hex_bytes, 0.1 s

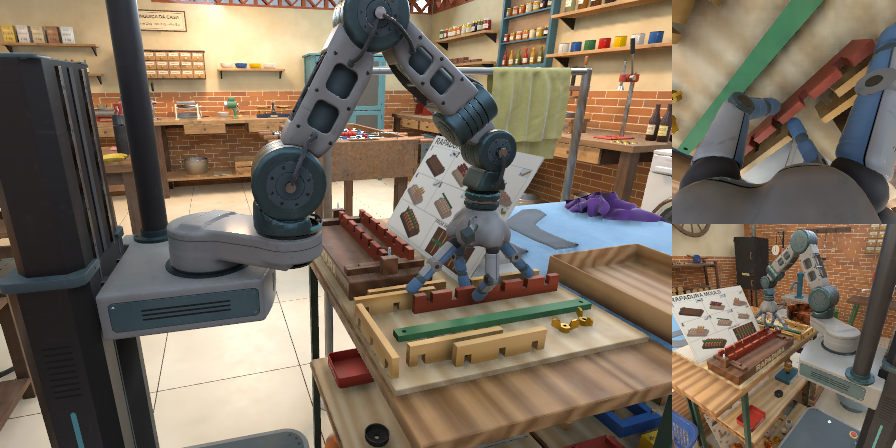R 256 360 706, -1 100 0, -27 0 96, 21, tips 0 -20 158, 125 0 138, 0 20 157, -125 0 138. Base. Camera 1187, 0 31 95, 100 1 0

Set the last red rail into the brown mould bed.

7FA7F580C800800800DD9800800800800800800800800800800800800800800800
